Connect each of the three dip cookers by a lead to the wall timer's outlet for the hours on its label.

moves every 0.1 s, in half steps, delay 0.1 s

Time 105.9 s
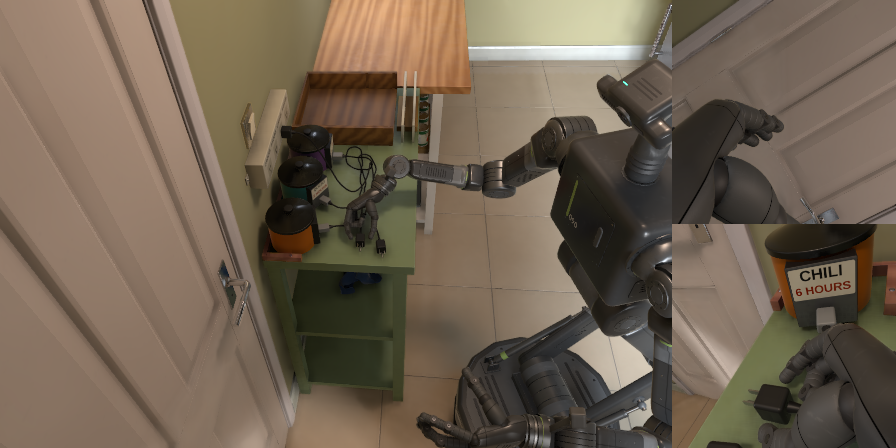C547 R491795510496564423400500504026t515519624i515575625m506544574r490540566l479539560e593781546 L527728357430484570571502571096t515512623i521394624m504394625r487393622l472396602e641782354

R500502500500502500500
Rt500503500i500498500
Rt500505500i500496500
Ri500496500
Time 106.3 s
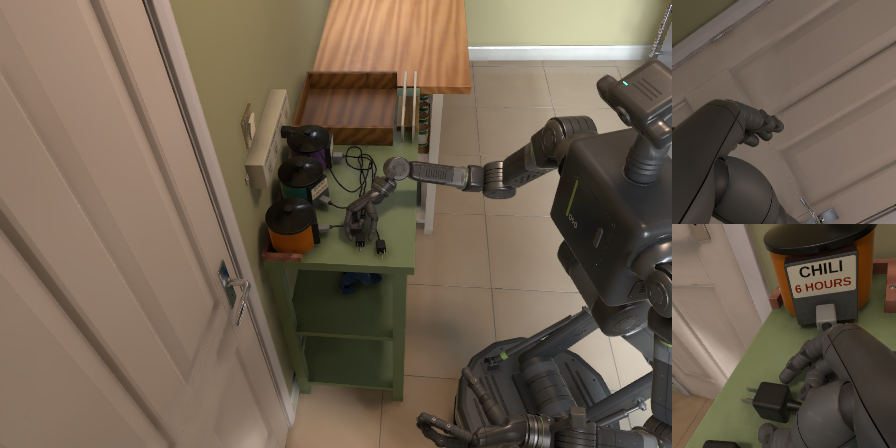C547 R491796510496564424400500505025t515519624i515574625m506544574r490540566l479539560e593781546 L527728357430484570571502571096t515512623i521394624m504394625r487393622l472396602e641782354

Rt500504500i500496500
Rt500504500i500496500
Ri500496500
Rt500504500i500496500
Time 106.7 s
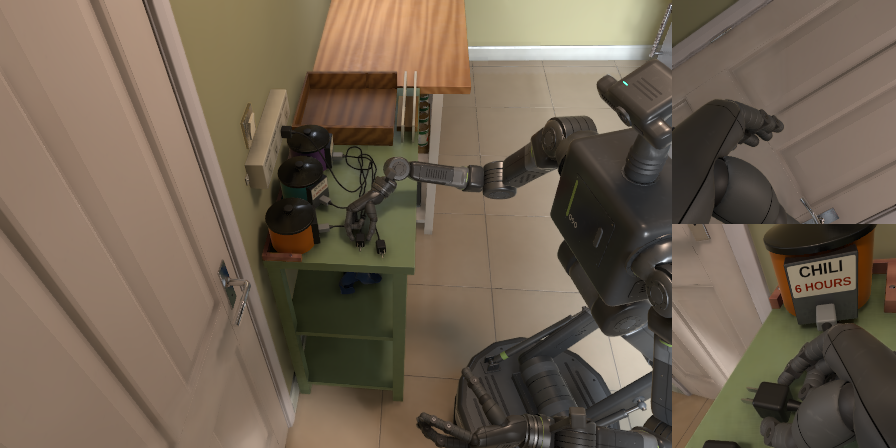C547 R491796510496564424400500505017t515525624i515570625m506544574r490540566l479539560e593781546 L527728357430484570571502571096t515512623i521394624m504394625r487393622l472396602e641782354

Rt500504500i500496500
Rt500504500i500496500
Rt500502500i500497500
Rt501507498i501492498m500500498r500500499l500500499
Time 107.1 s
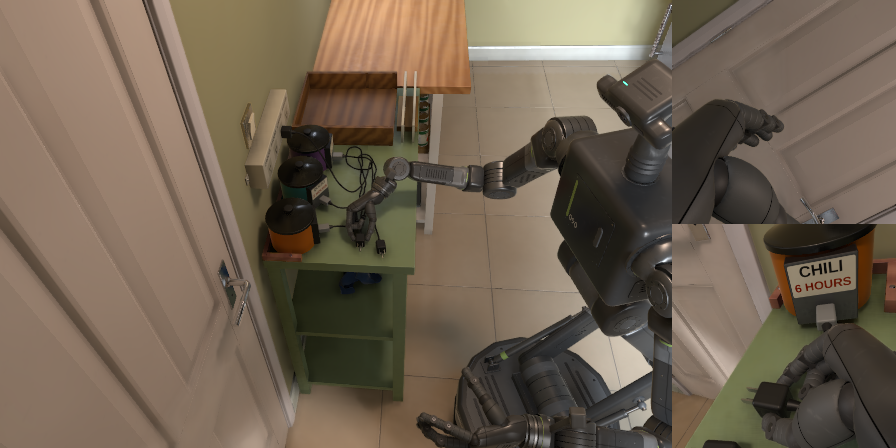C547 R491796510496564424400500505012t515528625i515566626m506544574r490540566l479539560e593781546 L527728357430484570571502571096t515512623i521394624m504394625r487393622l472396602e641782354

Rt501513496i502487496m500500497r500500497l501500497
Rt501514496i502486496m500500497
Rm500500497r500500497
Rm500500497r500500497l500500497
Rm500500497
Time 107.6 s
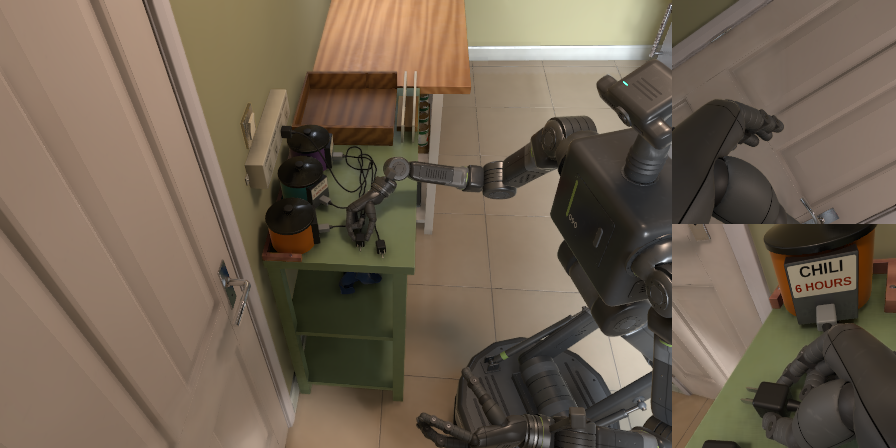C547 R491796510496564424400500505010t515529624i516565625m507544571r491540563l479539557e593781546 L527728357430484570571502571096t515512623i521394624m504394625r487393622l472396602e641782354

Rm500500497r500500497
Rm500500497r499500497l500501498
R501490499500504500500t502523493i503478492m500500497
R501476499500510500500t504535485i506466484r500501498l500501498
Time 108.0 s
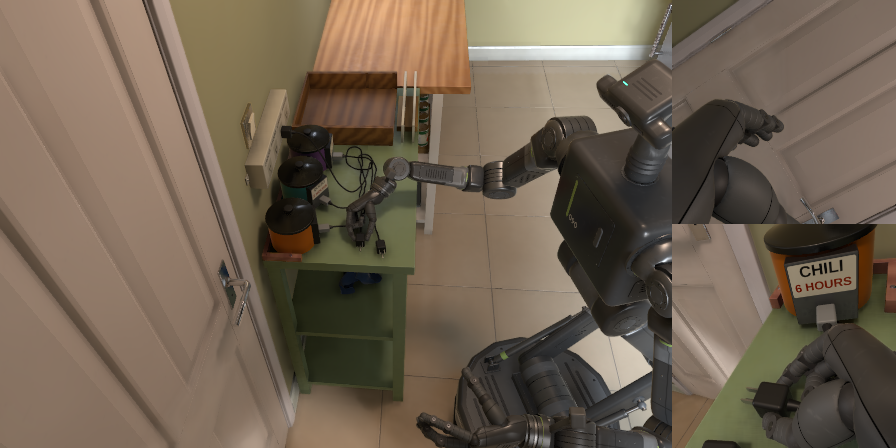C547 R491796510496564424400500505010t515529624i515565625m507544566r490540559l479540554e593781546 L527728357430484570571502571096t515512623i521394624m504394625r487393622l472396602e641782354

R501452501500520500500t505538483i507464482m500501498l500501498
R500428503500530500500i507463481m500501498
R497414509501538499500t505537482r499501499l500501499
R492414514500542497500l500501499
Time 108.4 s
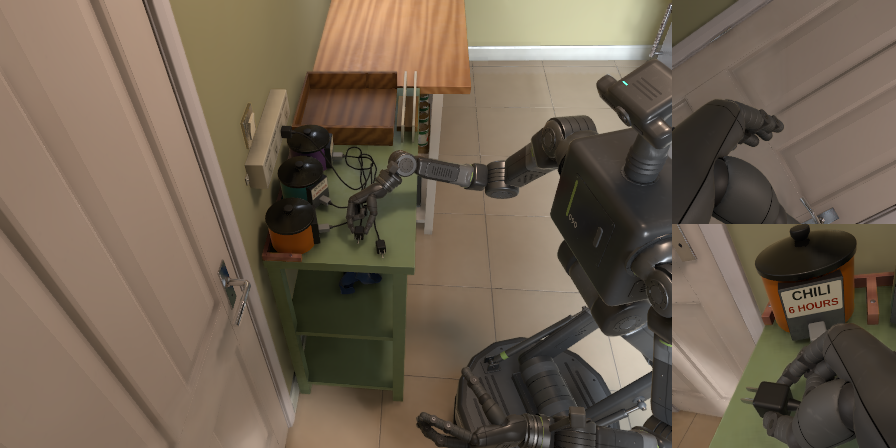C547 R490786511485565425402500519009t515530624i516564625m507545564r490541557l478541552e595781546 L527728357430484570571502571096t515512623i521394624m504394625r487393622l472396602e641782354

R486424523499542499500m500500499r500501499e486506483
R481432529500542500500e477506478
R478438534501544499500r500501499
R474446539501544499500
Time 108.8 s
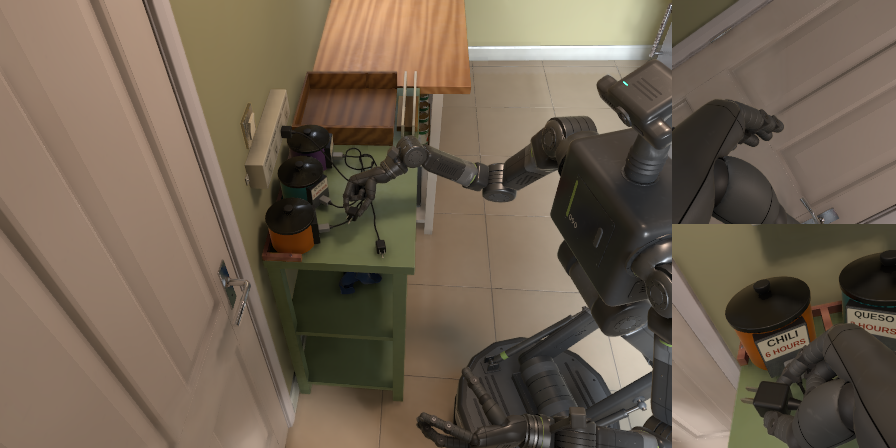C547 R487772516466565432411501546009t514531624i516565625m507545563r490542556l478542551e593782544 L527728357430484570571502571096t515512623i521394624m504394625r487393622l472396602e641783354

R471450541501544499500
R470452543501542499500
R470452543501542499500
R470454543500542500500
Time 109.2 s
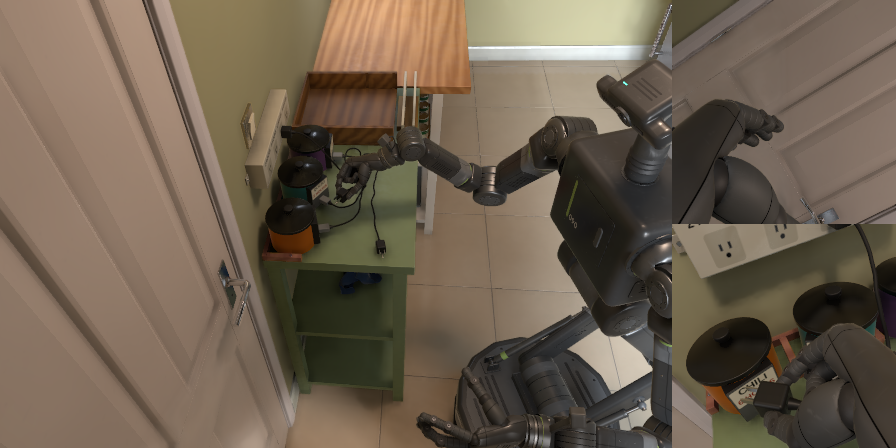C547 R481762524448566445428501569009t514531624i516565625m507545563r490543556l478542551e586781540 L527728357430484570571502571096t515512623i521394624m504394625r487393622l472396602e641783354

R470454543500542500500
R470454543501542499500
R468454544501544499500
R467454543501544499500
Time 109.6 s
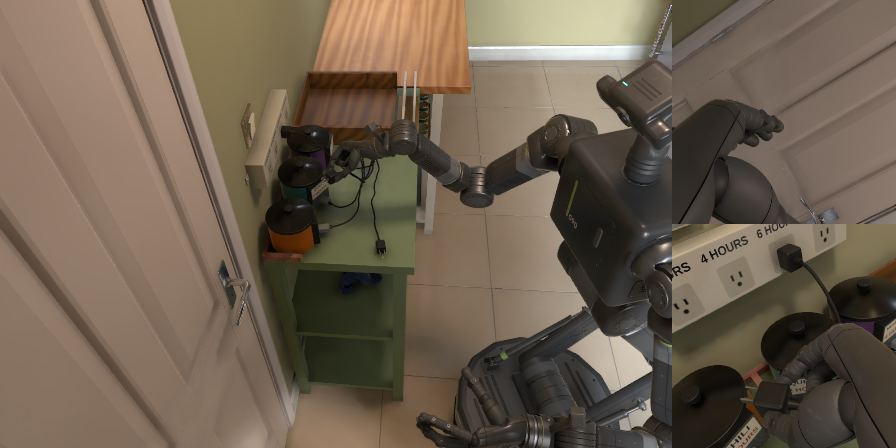C547 R474754533436566462450501587009t514531624i516565625m507545563r490543556l478542551e576778536 L527728357430484570571502571096t515512623i521394624m504394625r487393622l472396602e641783354

R464456540501542499500
R458458537501542499500
R450466535501542499500
R440470528501544499500e435444473
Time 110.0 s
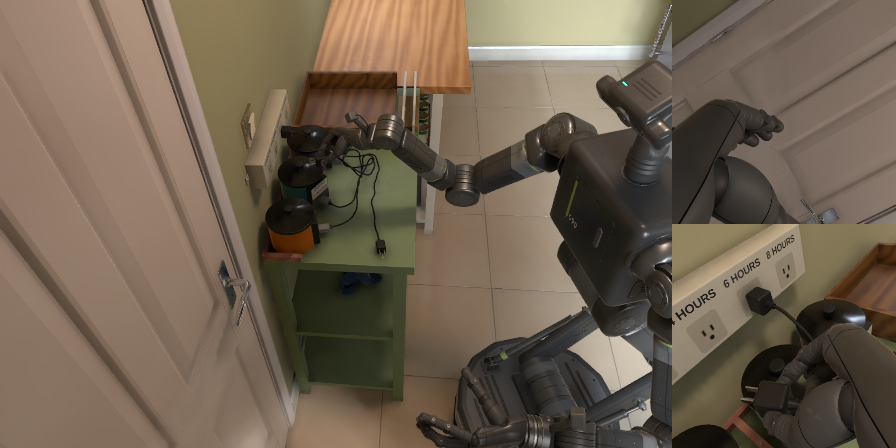C547 R467746542428567482476501597009t514531624i516565625m507545563r490543556l478542551e564771532 L527728357430484570571502571096t515512623i521394624m504394625r487393622l472396602e641783354

R434478522501542499500
R428484517500540500500
R434492511500532500500
R451494505500522500500
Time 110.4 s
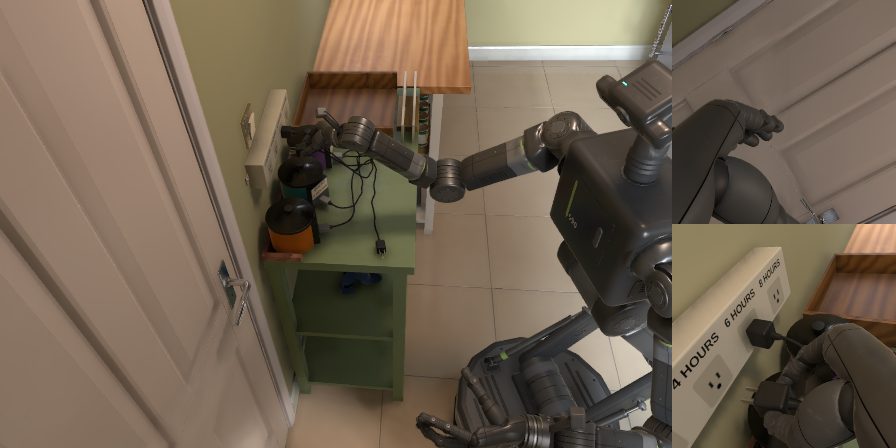C547 R453742547426568502504501600009t514531624i516565625m507545563r490543556l478542551e552760526 L527728357430484570571502571096t515512623i521394624m504394625r487393622l472396602e641782355

R473496502
R492498500500504500500
R501498501
hold
